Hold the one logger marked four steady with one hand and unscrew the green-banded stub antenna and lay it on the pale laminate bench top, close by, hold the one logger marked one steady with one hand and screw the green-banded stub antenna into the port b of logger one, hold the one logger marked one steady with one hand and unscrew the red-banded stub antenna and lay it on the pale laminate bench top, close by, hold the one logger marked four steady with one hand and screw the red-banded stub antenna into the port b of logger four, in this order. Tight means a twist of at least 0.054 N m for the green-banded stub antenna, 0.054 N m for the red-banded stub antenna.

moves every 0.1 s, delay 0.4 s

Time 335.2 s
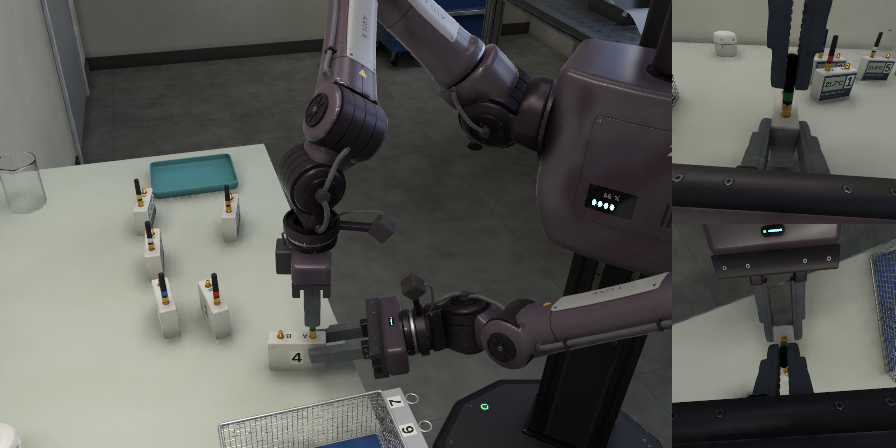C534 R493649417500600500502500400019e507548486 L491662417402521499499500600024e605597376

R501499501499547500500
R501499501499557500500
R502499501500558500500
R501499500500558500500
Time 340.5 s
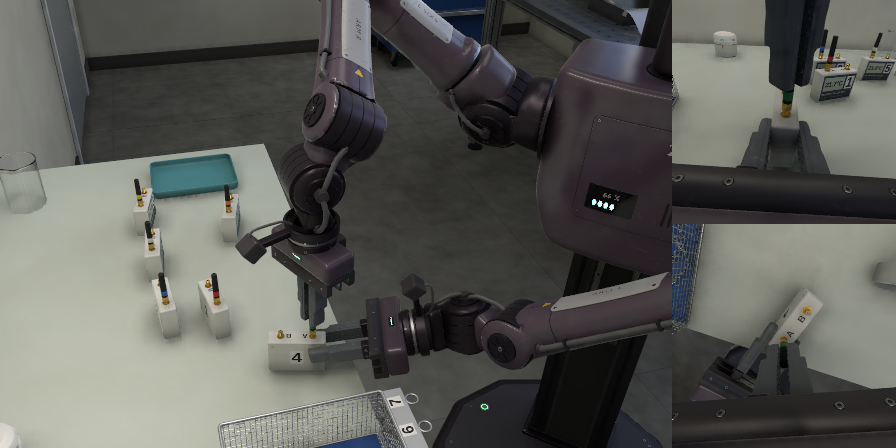C534 R493649417500600500426500567008e504552487 L492662417402520499499500600024e605597376

R501499501501442500500e500501497
R501499500501442501500e500500497
R501499500500441500500e498502498
R501499501500441500500
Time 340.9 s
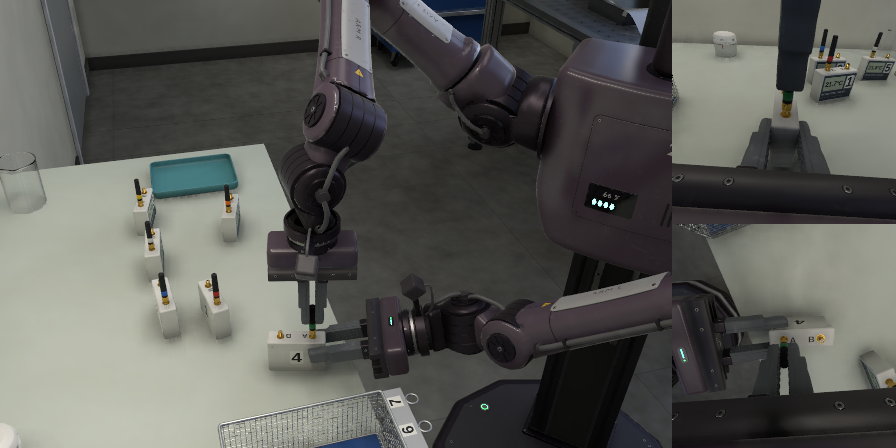C534 R493649417499600500401499483008e504552487 L491662417402520499499500600024e605597377

R501499501500445500514
R502499501501466501511
hold
R501499500500499500500
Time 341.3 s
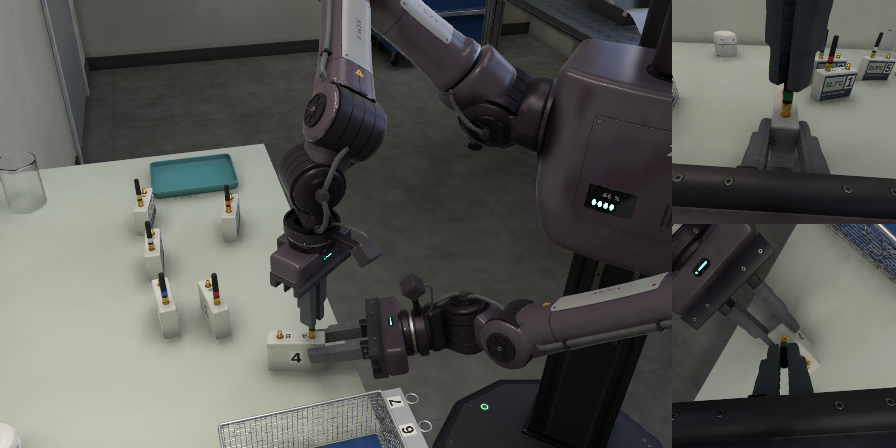C534 R493649417499600500451500413008e504552487 L491662417402520499499500600024e605597376

hold
R501499501
R501499501500504500500e497504499
R501499500500525500500e493508500
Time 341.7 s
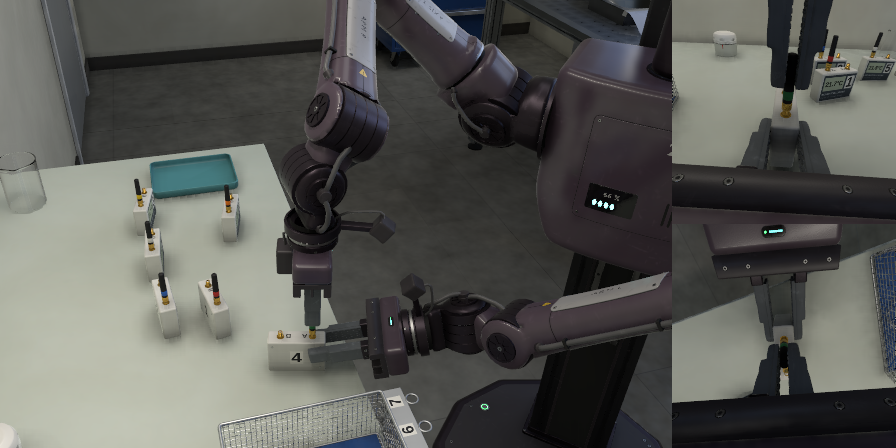C534 R493649417499600500502500400008e506549486 L491662417402520499499499600024e605597376

R502499500500547500500
R502499501500557500500
R501499501500558501500
R501499500500558501500
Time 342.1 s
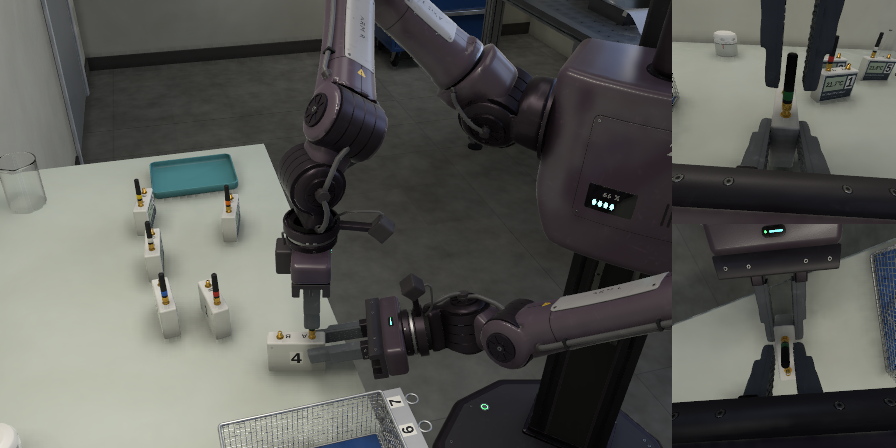C534 R493649417499600500500500400019e506550486 L491662417402521499499500600024e605597376

R502499500499558500500
R501499500499559500500e491513502
R501499501500559500500
R501500501500558500500e499502498
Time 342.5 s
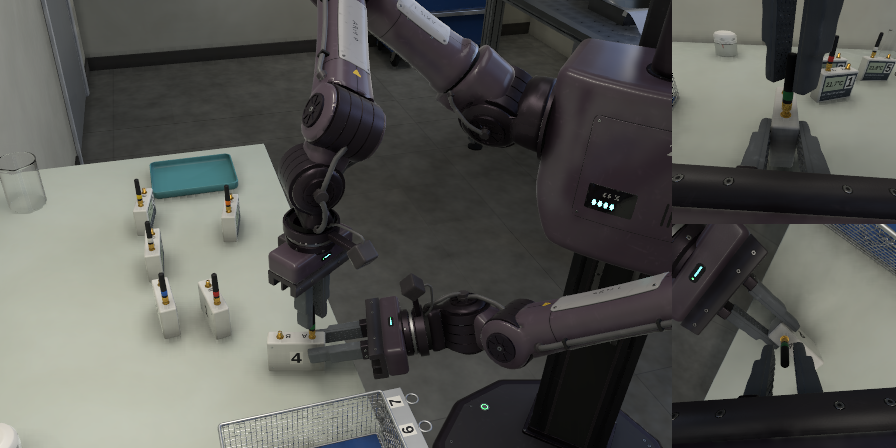C534 R493649417499600501421500439019e502555487 L491662417402521499499500600024e605597376

R502499500500558501500
R502498500500559501500e500499498
R501499500499559500500e500499498
R501499501499558500500
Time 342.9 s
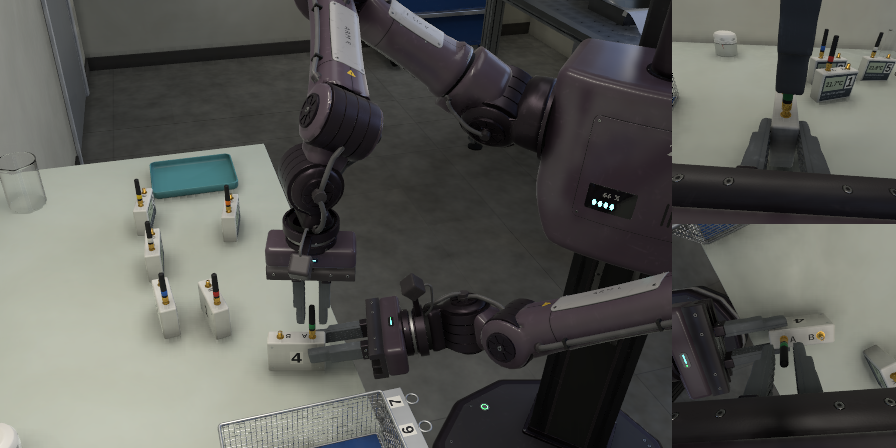C534 R493649417500600500403500524019e500558488 L491662417402520499499500600024e605597376

R501499501500558500500e500499498
R501499501500559500500
R502499500500559501500e499501498
R502499500500558500500e502498497
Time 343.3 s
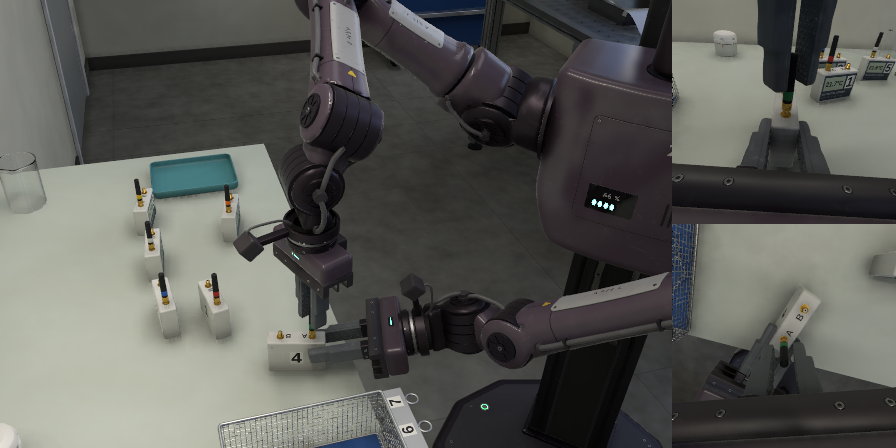C534 R493649417500600500448500586019e500558488 L491662417402521499499500600024e605597376

R501499500500558500500
R501499500499559500500e500499498
R501499501499558500500
R501499501500558500500
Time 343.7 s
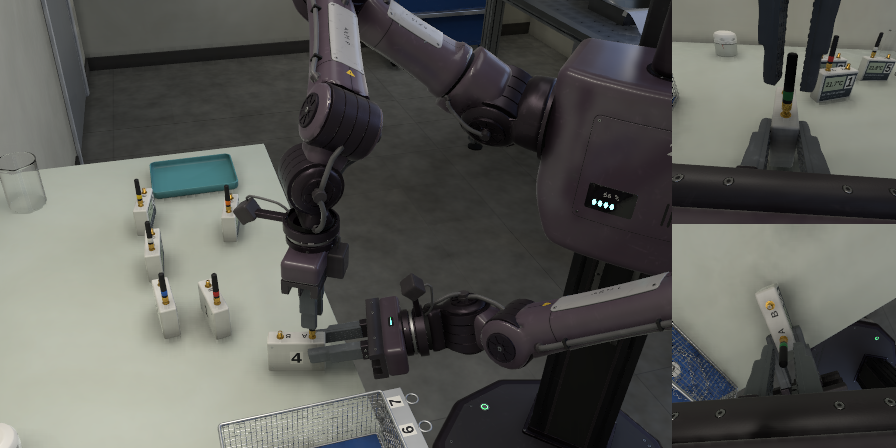C534 R493649417500600500535500594019e499559489 L491662417402520499499500600024e605597376

R501499501500559500500e501499496
R501499500500559500500
R502499500500558500500
R502499501500558500500
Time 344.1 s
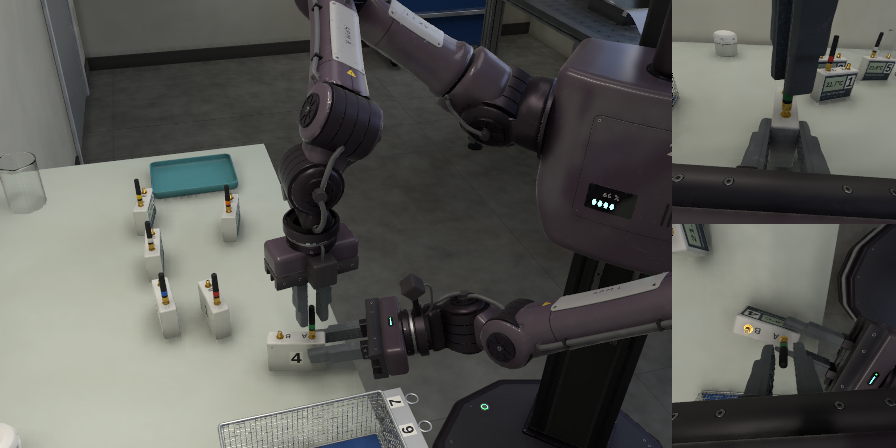C534 R493649417500600500598500521019e499559489 L491662417402521499499500600024e605597376

R501499501499554500482
R501499501499534500500
R502499500500511500500
hold
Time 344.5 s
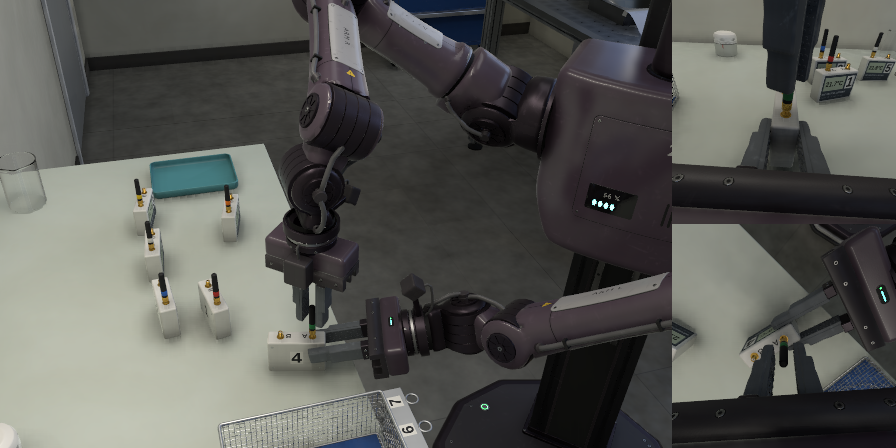C534 R493649417500600500584500445019e499560489 L491662417402520499499500600024e605597376

hold
R501500501
hold
hold
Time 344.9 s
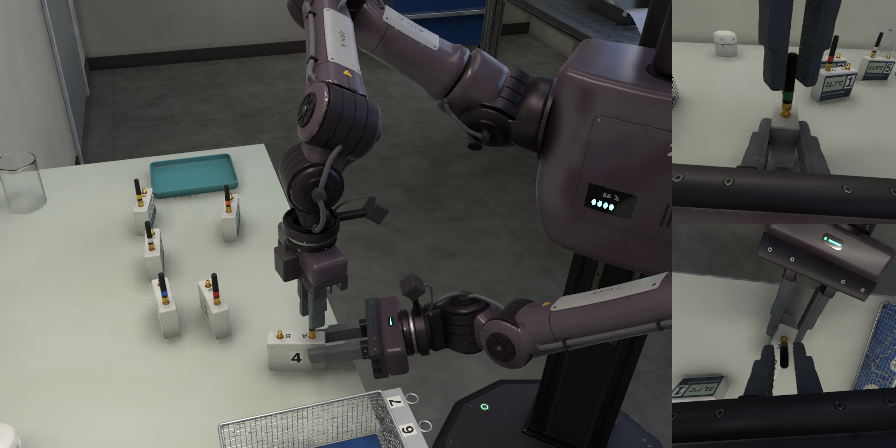C534 R493649417500600500545500411011e498562489 L491662417402521499499500600024e605597376

hold
R501499501500476501500
R501499501500451501500
R501499500501442500500
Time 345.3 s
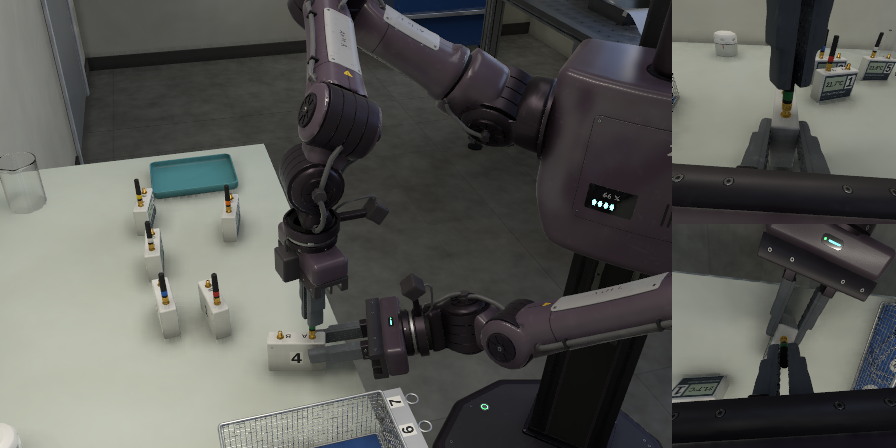C534 R493649417500600500546500411008e498562489 L491662417402520499499500600024e605597376

R501499500501441500500
R502499500500441501500
R502499501500442501500
R501499501501442500500
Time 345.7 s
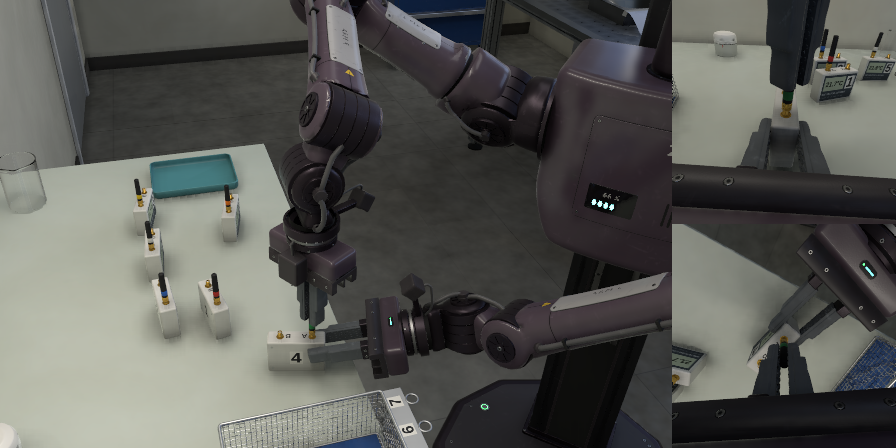C534 R493649417500600500588500452008e499559489 L491662417402520499499500600024e605597376

R501499500501441500500
R501499500500441501500
R502499501500442501500
R502499501500442500500e501498497
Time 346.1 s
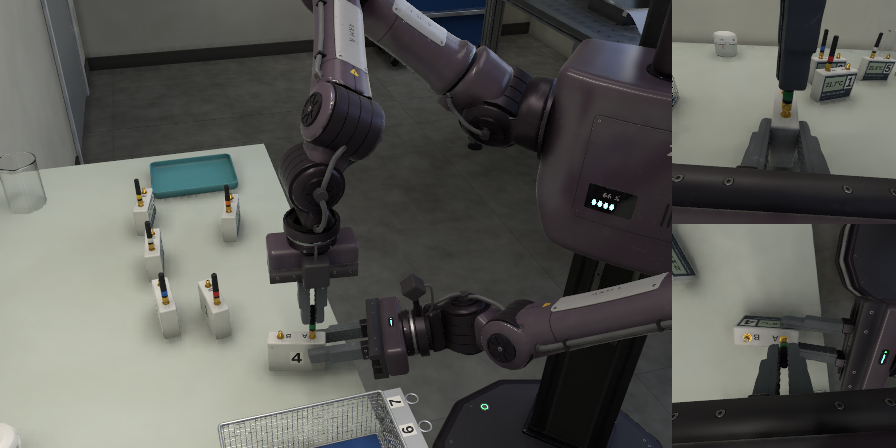C534 R493649417500600500596500528008e501556488 L491662417402520499499500600024e605597376

R502499501500441500500e498502498
R501500500500441500500e498502498
R501499501500441501500e500501497
R501499501500442501500e499502498
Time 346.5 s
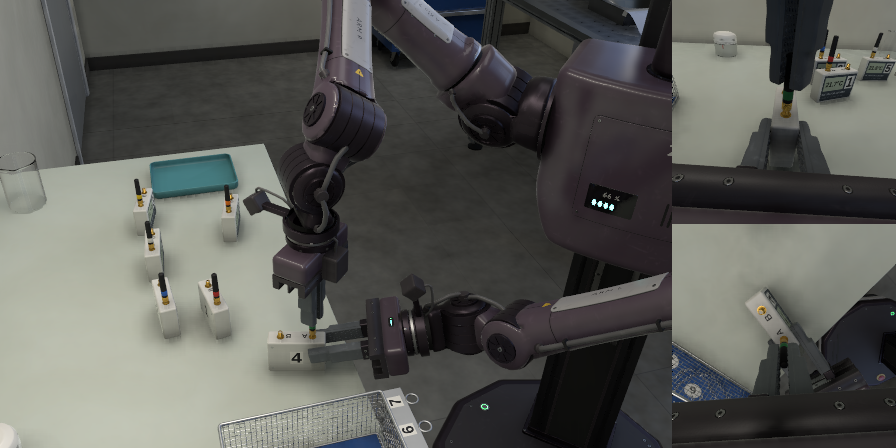C534 R493649417500600500538500592008e505551487 L492662417402520499499500600024e605597376

R502499501500442500500e499501497
R501499501500442500500e499501497
R501499501500441500500
R501499501500441500500e499501497
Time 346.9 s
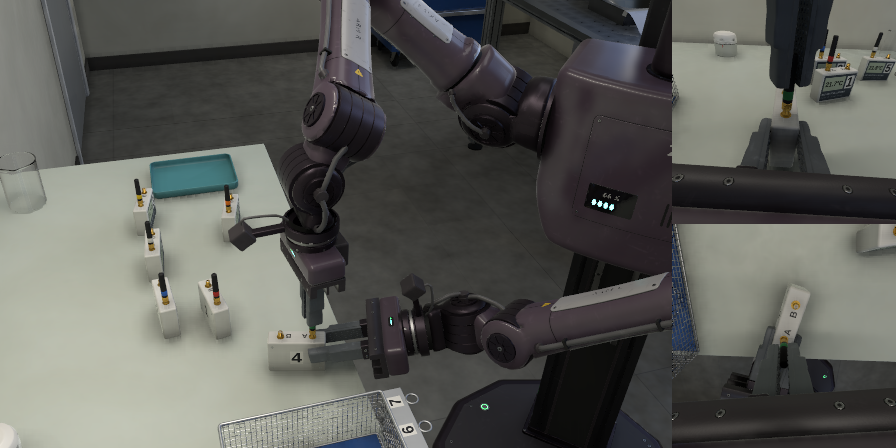C534 R493649417500600500451500587008e504551487 L491662417402520499499500600024e605597376

R502499500500442501500e498502497
R501500501500442501500e498503498
R501499501500441500500
R501499501501441500500e499501497
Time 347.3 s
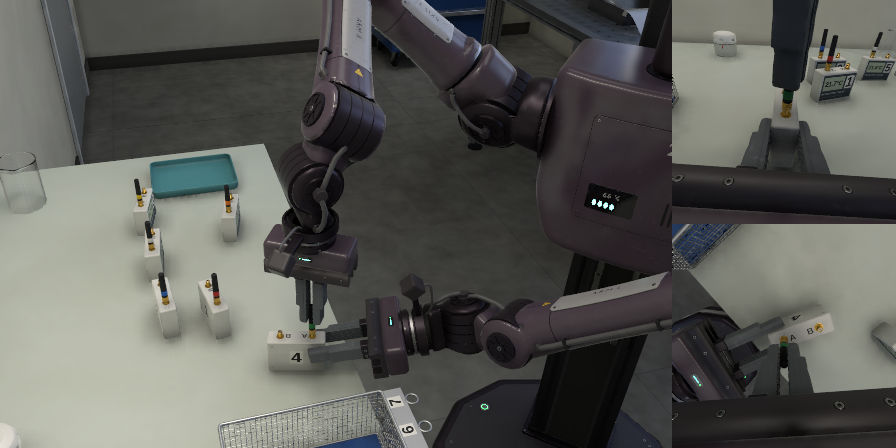C534 R493649417500600500400500505008e505551487 L491662417402520499499500600024e605597376

R501499501501442501500
R501500500500442500500e504496496
R501499501500445500514
R501499501500466500511
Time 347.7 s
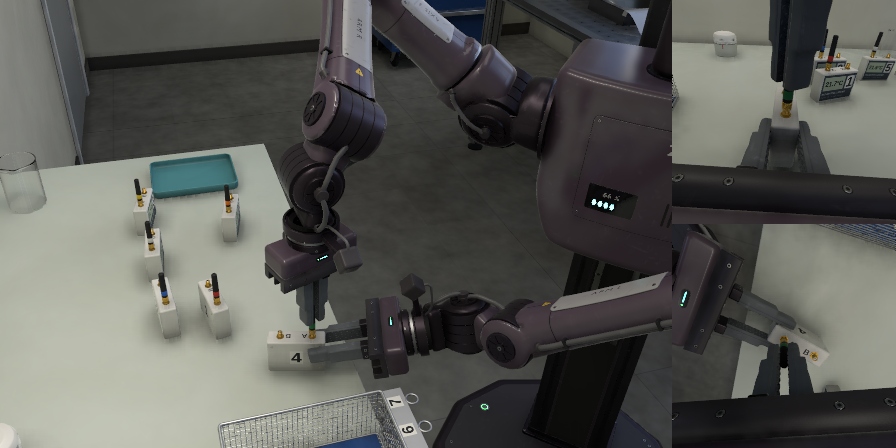C534 R493649417500600500426500433008e505551487 L491662417402521499499500600024e605597376

R501499500500489501500
hold
R501499501500500500500
hold
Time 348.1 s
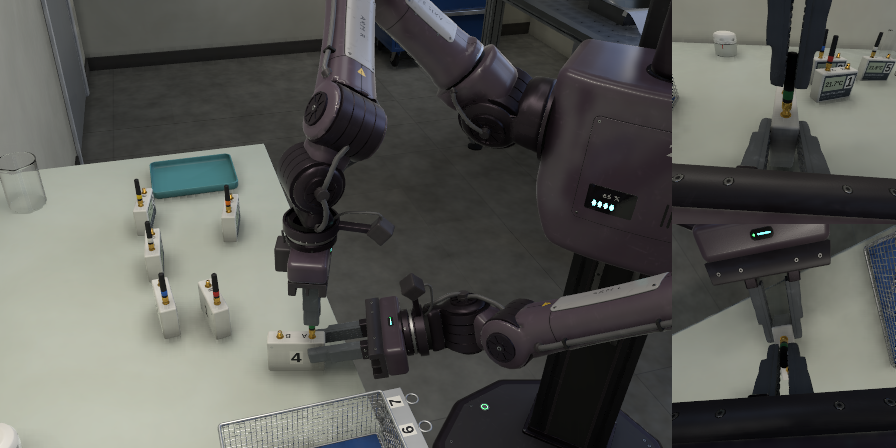C534 R493649417500600500499500400008e506549487 L491662417402521499499500600024e605598376

R501499500500504500500
R502499500500525500500
R502499500500547500500
R501499501500556500500
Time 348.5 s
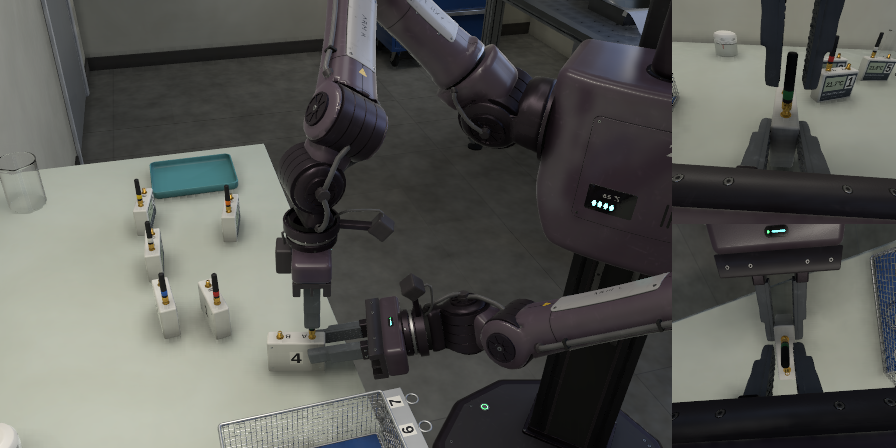C534 R493649417500600500503500400019e507549486 L491662417402521499499500600024e605598376

R501499501500557500500e489513501
R502499500500558501500
R501499500500558501500
R501499501499558500500
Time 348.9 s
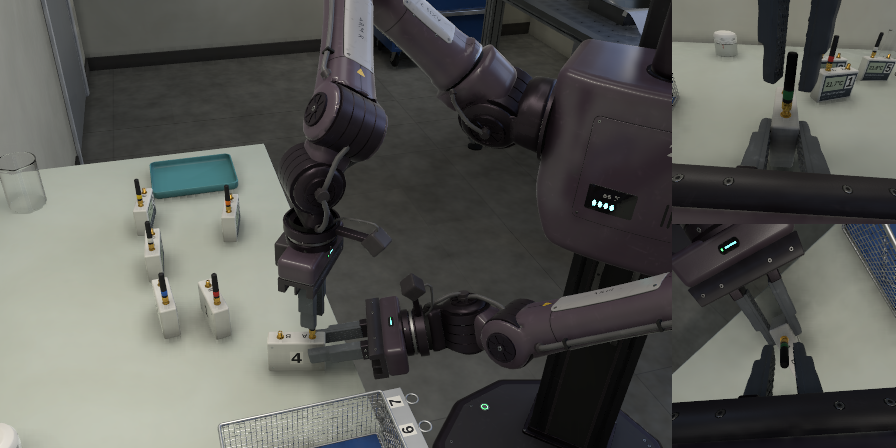C534 R493649417500600500456500410019e505550487 L491662417402521499499500600024e605598376

R501499501499558500500
R502500501500558500500
R502499500500558500500e498502497
R501499500500557500500
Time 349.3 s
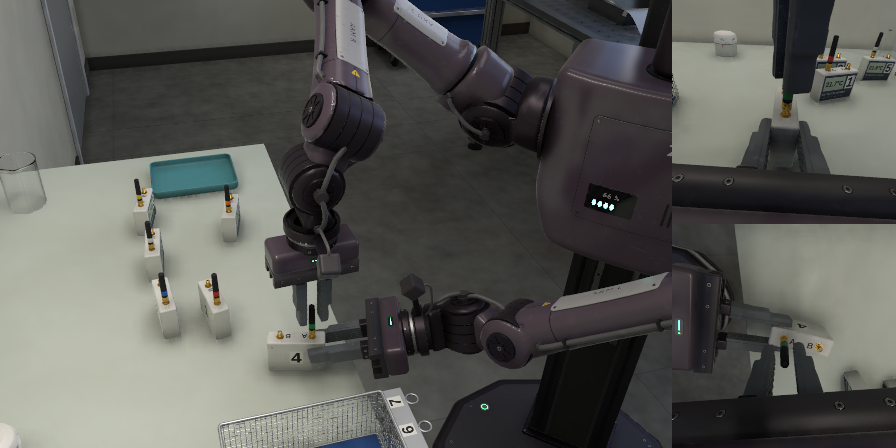C534 R493649417499600500403500477019e502555488 L491662417402521499499499600024e605597376

R501499500500557501500e500500498
R501499500500558501500e501498498
R502498501499558500500
R502499501499558500500e501499499
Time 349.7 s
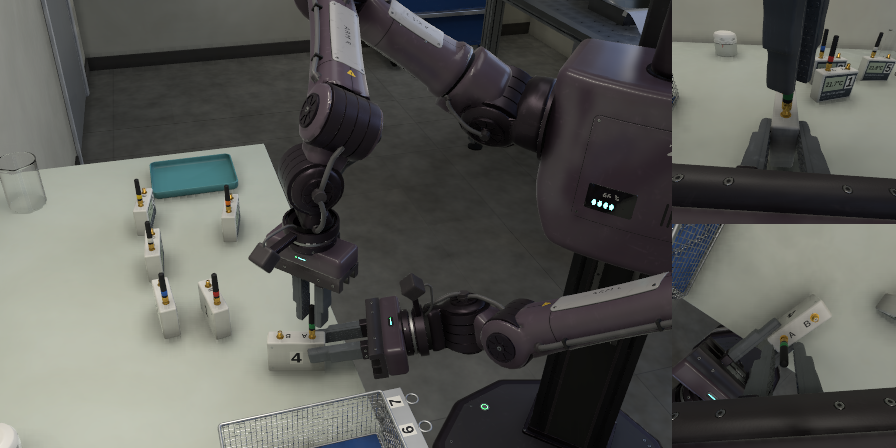C534 R493649417500600500421500561019e500558488 L491662417402521499499500600024e605597376

R501500501500558500500
R501499500500558500500e500499496
R501499500500558500500e500498497
R501498500500558500500
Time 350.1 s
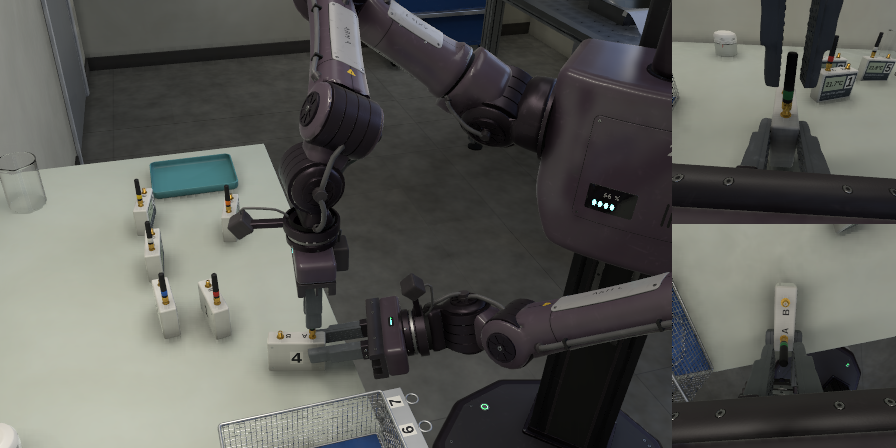C534 R493649417500600500508500600019e500558489 L491662417402520499499500600024e605597376

R502499500500558500500e499501498
R501500501500558500500e501499498
R501499501500558501500
R501498500499557501500e501499498
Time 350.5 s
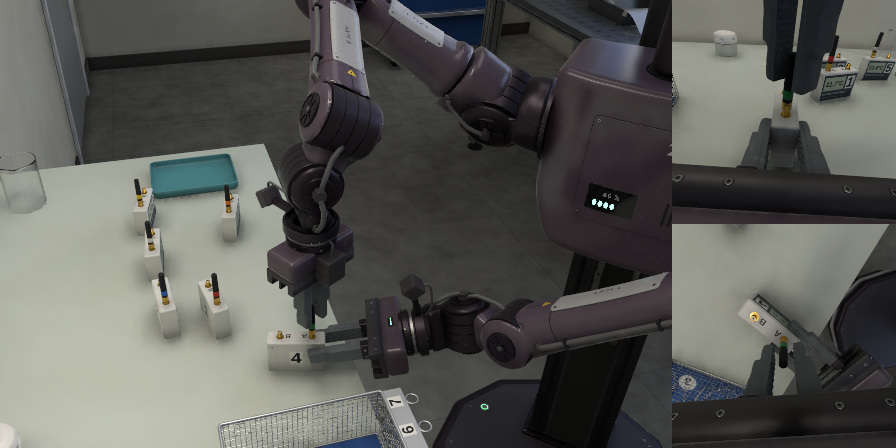C534 R493649417500600500576500565019e500558489 L491662417402521499499500600024e605597376

R502499501499557500500
R502499501499558500500
R501499500500554500482
R501499500500533500500
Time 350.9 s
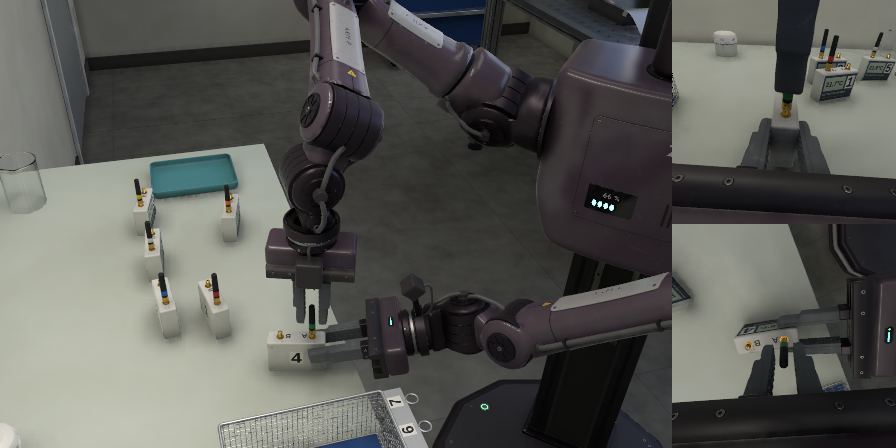C534 R493649417499600500598501482019e500559489 L491662417402520499499500600024e605598376

R501500501500512500500
R502499501
hold
hold
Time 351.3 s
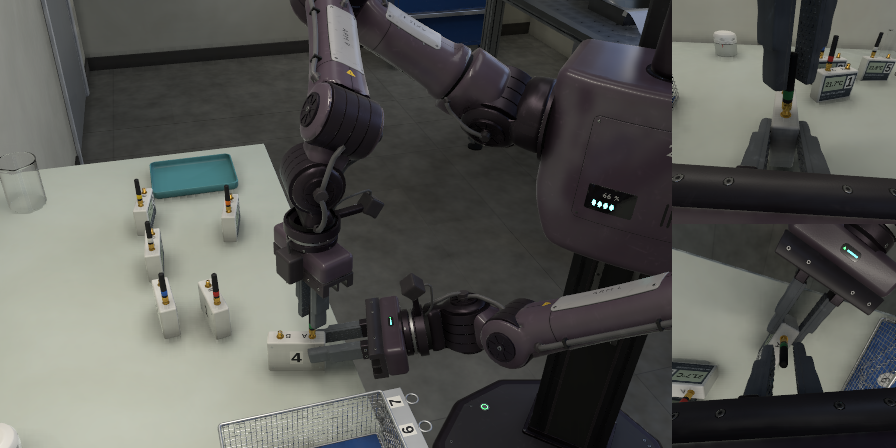C534 R493649417499600500555501417019e499560489 L491662417402521499499500600024e605598376

R501499500
hold
hold
R501499501500476500500
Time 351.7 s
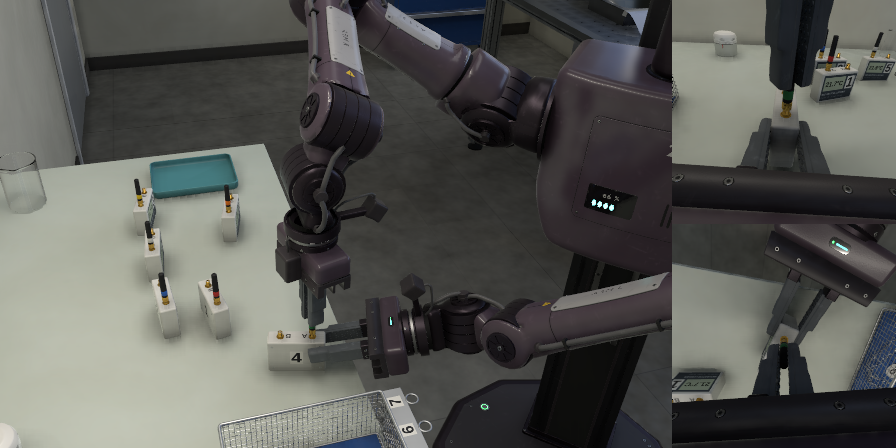C534 R493649417499600500551501414007e498561489 L491662417402521499499500600024e605597376

R501499501500451500500
R501499501500443500500
R502499500500443500500
R502499500501444500500
R502499500501443500500
R501499500500443500500
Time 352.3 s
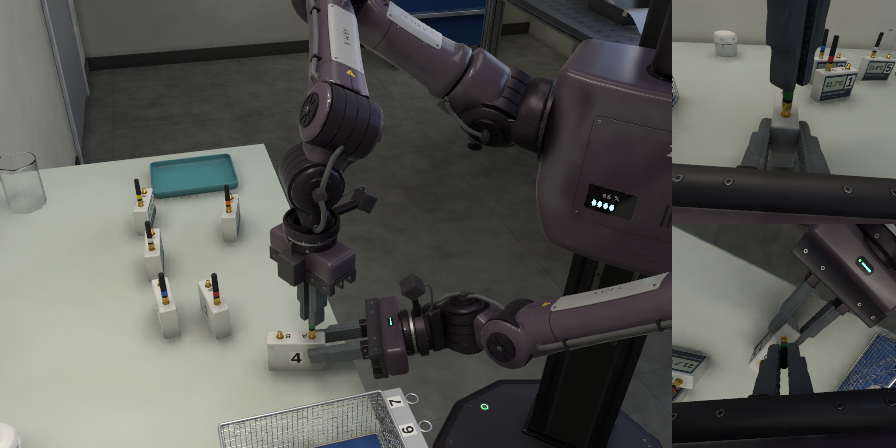C534 R493649417499600500579500438007e499559489 L491662417402521499499500600024e605597376

R501499501500443500500
R502499501500443501500
R502499501500443501500e502497496
R502499501501443500500e500499496
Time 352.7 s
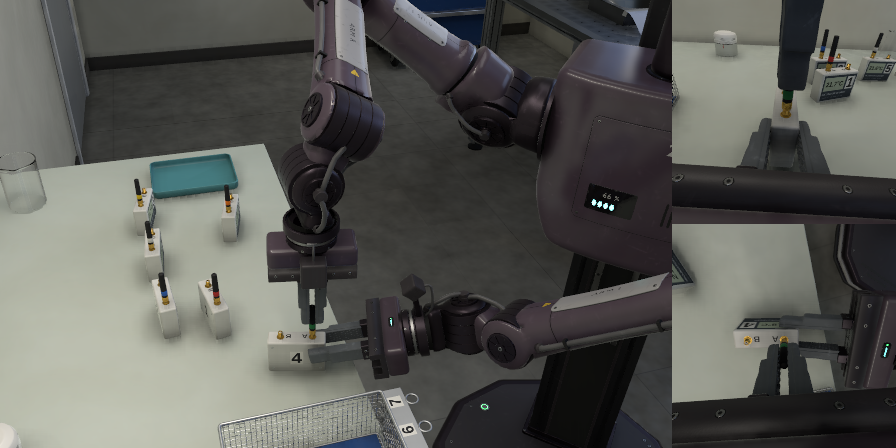C534 R493649417500600500598500520007e502555488 L491662417402520499499499600024e605598376

R501499500501443500500e498502497
R501499501500443500500
R502499501500443500500e499501498
R502499501500444501500
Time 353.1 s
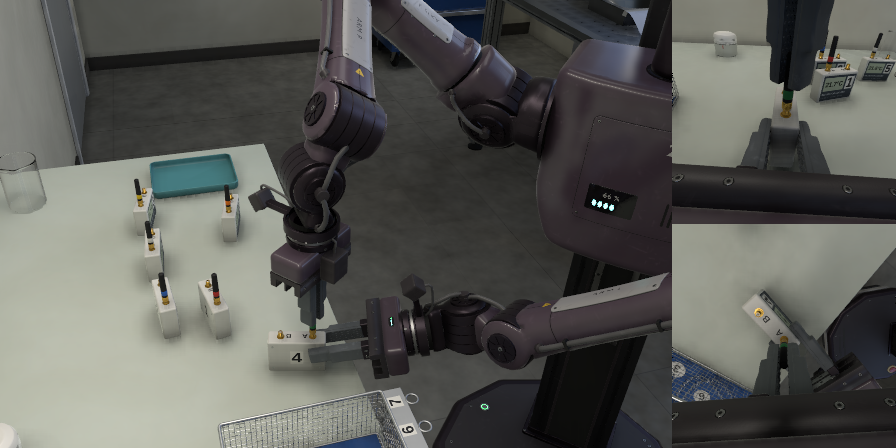C534 R493649417500600500547500588007e505552487 L492662417402520499499499600024e605598376

R501499501500444501500e498502498
R501499501500443500500
R501499501500443500500e499501497
R502499501500443501500e499502497
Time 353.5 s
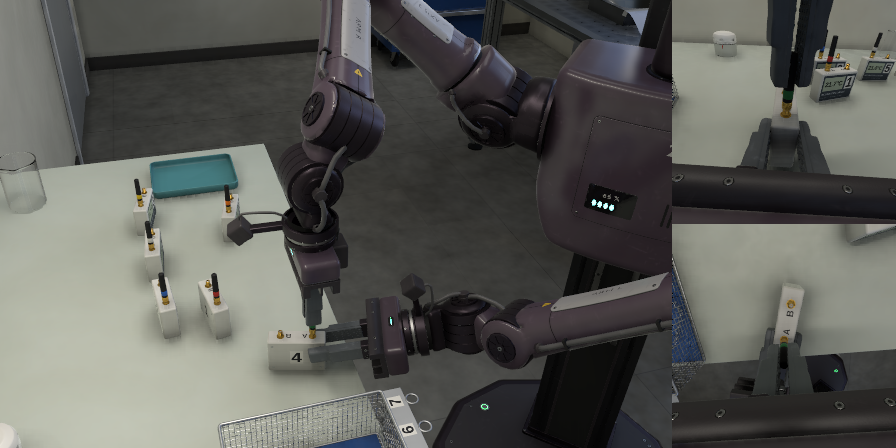C534 R493649417500600500463500593007e504552487 L492662417402520499499500600024e605597376

R502499501500443501500e498503498
R501499501500443500500e499501498
R501499501501444500500e500499496
R501499501501443501500e499501497
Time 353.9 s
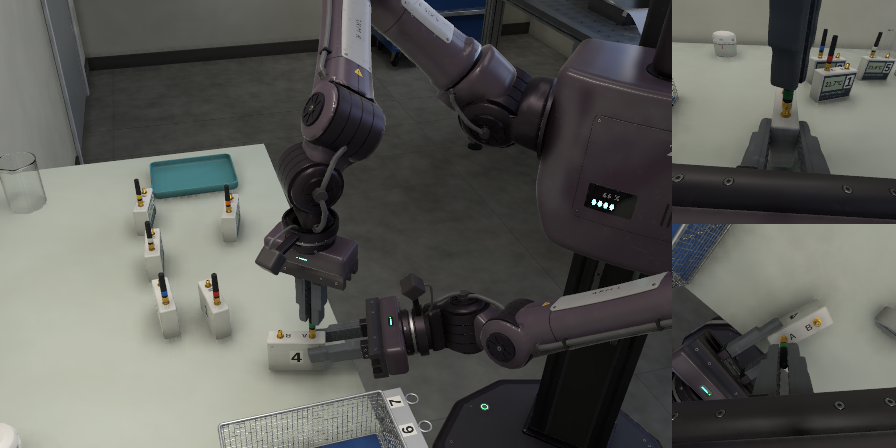C534 R493649417500600500402500521007e504551487 L491662417402520499499500600024e605597376

R501499500500443500500
R501498501500443500500
R501498501500447500500
R501497501501468500500
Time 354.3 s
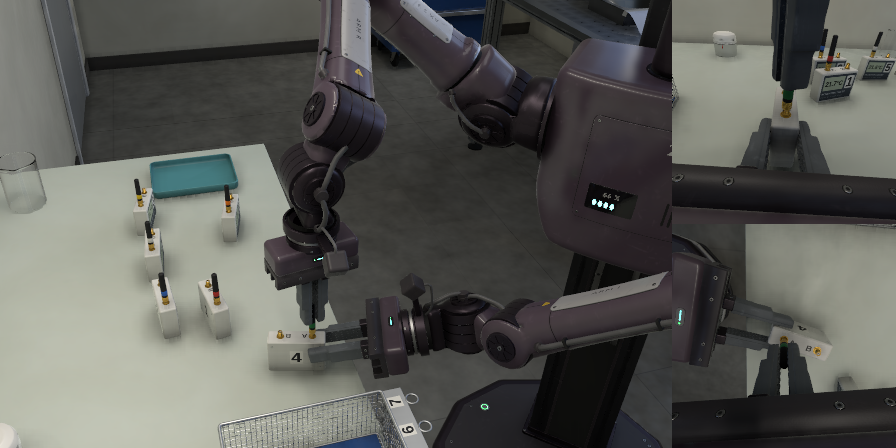C534 R493649417500600500415500448007e504551487 L491662417402521499499500600024e605597376

R501495500501489501500
R501494500
R502494500
hold
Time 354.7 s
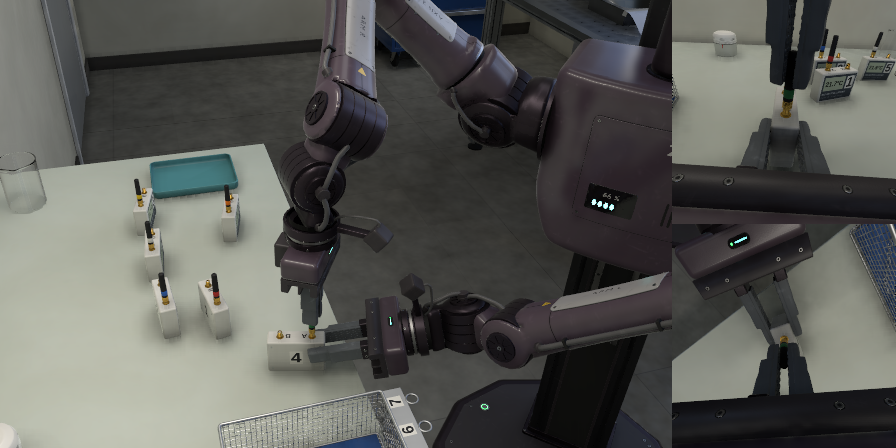C534 R493649417500600500483500401007e507549486 L491662417402521499499500600024e605597376

hold
hold
R499498504495507499507
R496496508491514497500
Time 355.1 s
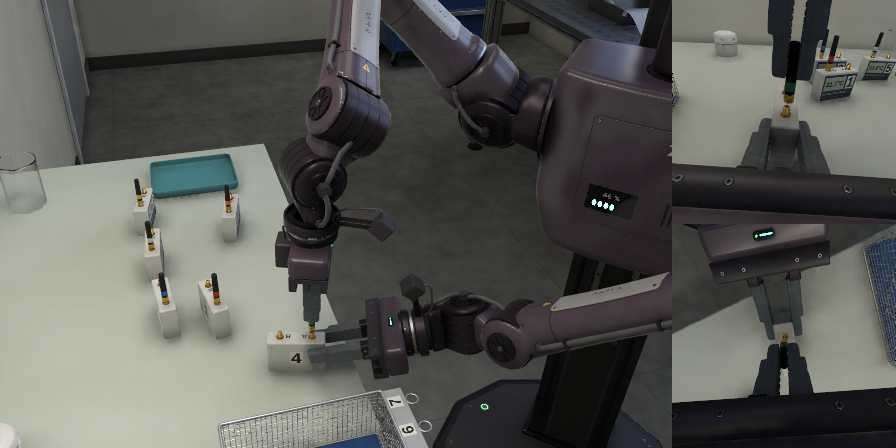C534 R493647417499600501493500400007e508547486 L491662417402521499499500600024e605597376

R494495513488520495500
R493494515486524494500e488536554
R493494515485525493500
R494495513487523492507e500535545
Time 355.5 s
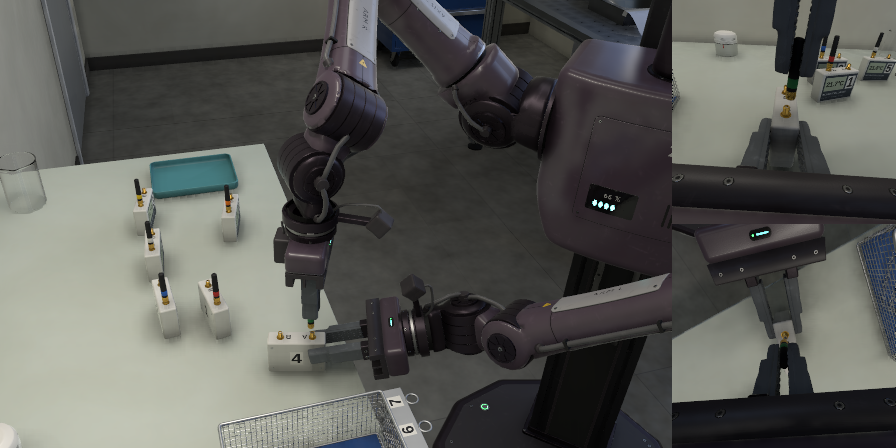C534 R492646418500600496486496401007e508548489 L491662416402520499499499600024e605597376

R496495512489521492500e512515535
R496494512489520491500e522500532
R494495514486523487500e530492532
R491495518484526483500e533495533
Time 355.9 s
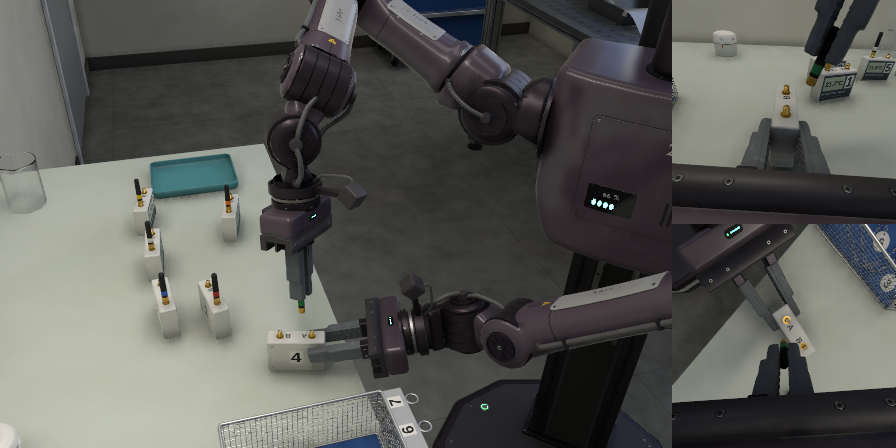C534 R488644424505596473451479415008e504563513 L491662417402521499499500600024e605597376

R490506520483527480500e528505529
R491523519484525478500e517514523
R492536516486521480500
R494542512490516485500
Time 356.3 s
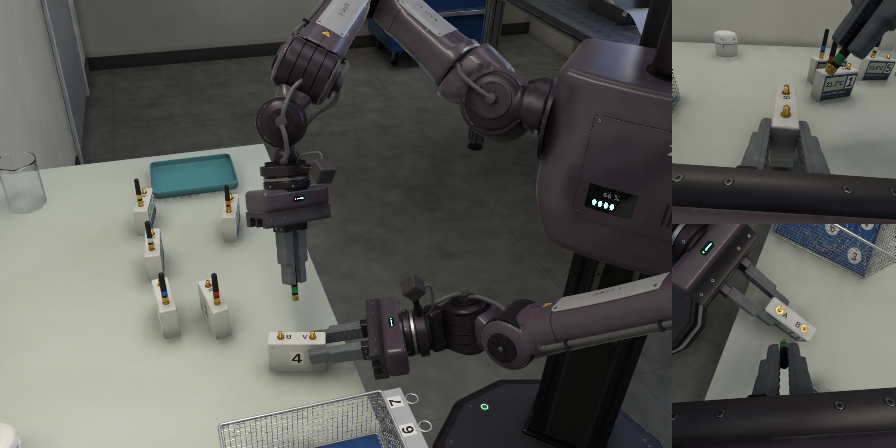C534 R485642429508588453422476442008e513566528 L492662416402521499499499600024e605597376

R498540506494509490500
R501532501497504496500
R501522500
R501513502
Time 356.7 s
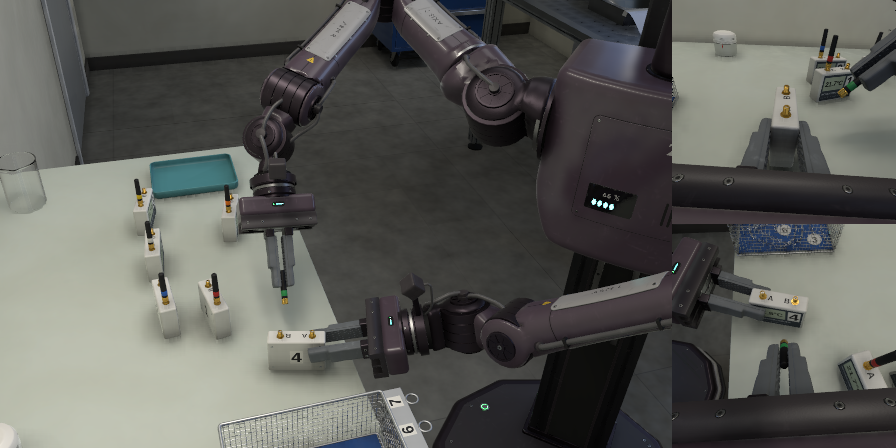C534 R481656437512569429402496480008e521572539 L491662417402521499499500600024e605598376

R501508503
R501508503501500500514
R501505502501500500507
hold
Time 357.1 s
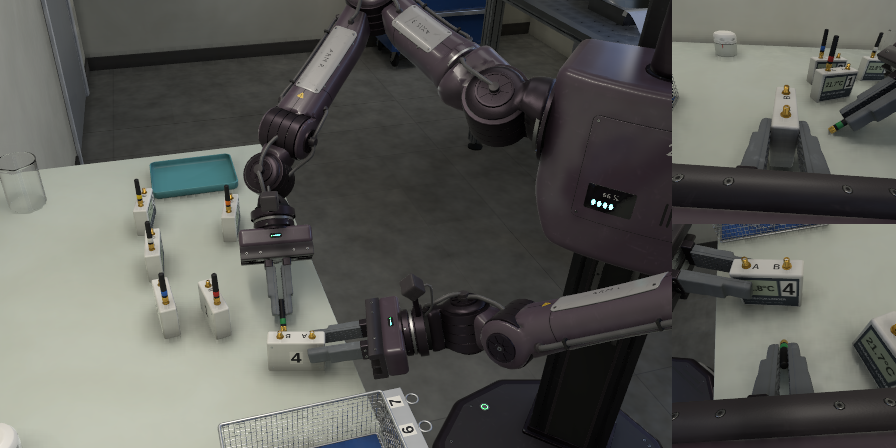C534 R480666438512567426401499484009e517576537 L491662417402521499499500600024e605597376

hold
hold
R502499500500500500497
hold
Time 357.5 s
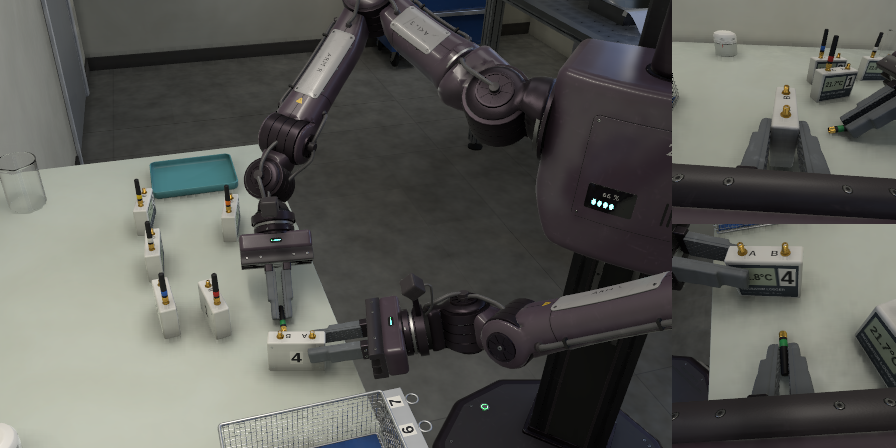C534 R480669438512567427401500484008e516576537 L491662417402521499499499600024e605598376

hold
hold
R501499501500500500497
hold
hold
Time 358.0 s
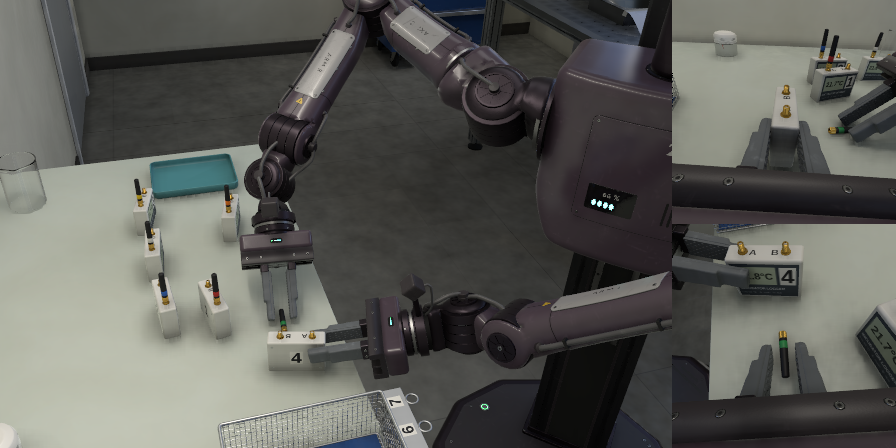C534 R480669438512567427401500484023e516576537 L491662417402521499499500600024e605598376

R501499500
hold
hold
R501498500500500500512
R501490500
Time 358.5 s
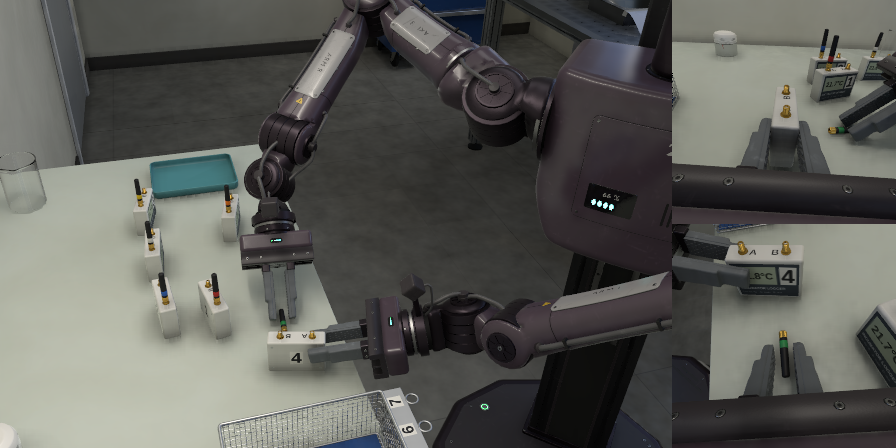C534 R481669439512567427401500484016e516576537 L491662417402521499499500600024e605598376

R501479501500500500524
R502468501
R501460500
R501452500e517492509
R501448499501500499500e516492508
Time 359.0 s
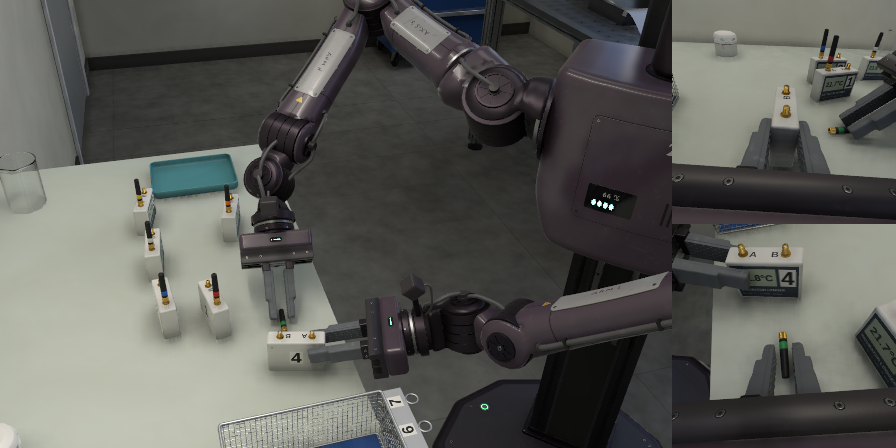C534 R480666438512567427401500484016e518575538 L491662417402521499499500600024e605598376

R502448496505505495500e511492504
R504455492510512489500
R505476487516521484500
R506499483522529480500
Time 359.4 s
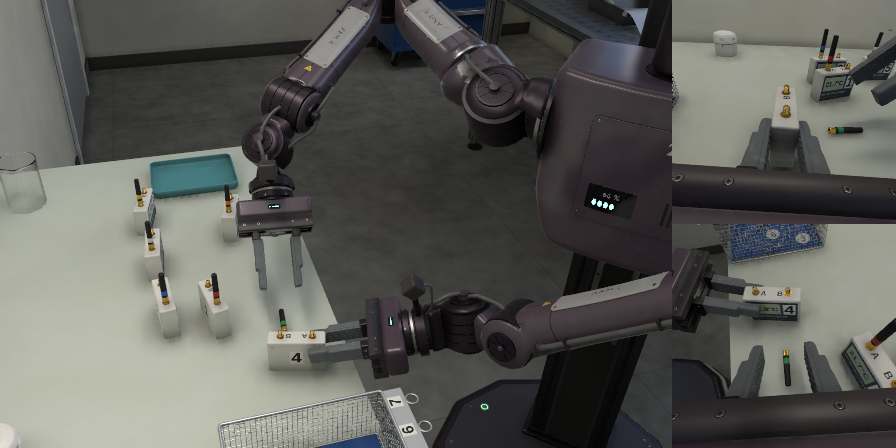C534 R480650438512567427401500484040e524571540 L491662417402521499499499600024e605597376

R506511481523533480500
R505514482522534483500
R505512486518530488500
R505509489514524492500
